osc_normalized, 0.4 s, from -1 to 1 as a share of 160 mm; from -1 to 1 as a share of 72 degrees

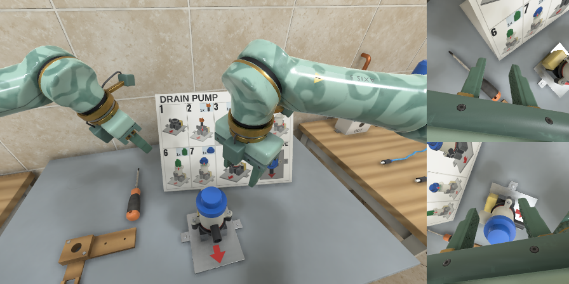R 462 -11 197, 15 1 -99, -59 -80 -10, 58. L 521 239 196, 34 -25 -91, -57 -82 1, 35. Base. Head 8 39. Camera 194 12 487, 77 10 -63, 13 -99 0

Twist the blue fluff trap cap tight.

[0.248, -0.328, -0.087, -0.025, -0.113, 0.447, -0.05, 0.000, 0.000, 0.000, 0.000, 0.000, 0.000, 0.37, 0.000, 0.000, 0.000, 0.000, 0.000]
